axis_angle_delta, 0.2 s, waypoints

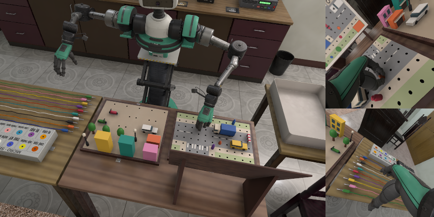R 460 -422 1024, 1 0 -100, 98 -17 1, 96, tips 15 -12 123, 21 106 124, 4 106 125, -13 107 122, -28 104 102. L 539 361 840, 1 0 -100, -98 20 -1, 6, tips 15 -35 124, 25 -53 126, 6 -59 126, -10 -43 56, -22 -42 51. Base. Camera 1331 264 1790, -67 -10 -73, -21 98 5

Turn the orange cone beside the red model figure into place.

right position: 0.0 0.0 -0.1; thumb: 0.0 0.0 0.0; index: 0.0 0.0 0.0; ring: 0.0 0.0 0.0; little: 0.0 0.0 0.0
left position: 0.0 0.0 -0.2; rotation: -0.44 0.79 -0.44 0.1; gripper: 1.0; thumb: 0.0 0.2 0.0; index: 0.0 -0.3 0.0; middle: 0.0 -0.3 0.0; ring: 0.0 0.0 0.0; little: 0.0 0.0 0.0
base: 0.0 0.0 0.0
